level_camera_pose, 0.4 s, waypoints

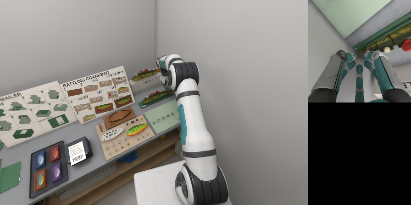R 118 721 788, 24 96 12, -49 2 87, 24, tips 0 -20 146, 19 -6 147, 12 16 147, -12 16 147, -19 -6 147. Base. Camera 814, 0 76 65, 100 0 0
R529680447524596512451502587024t500500500i500500500m500500500r500500500l500500500 B500500500

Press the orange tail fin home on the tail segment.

R530682448527595513451502587024t500499501r500500501
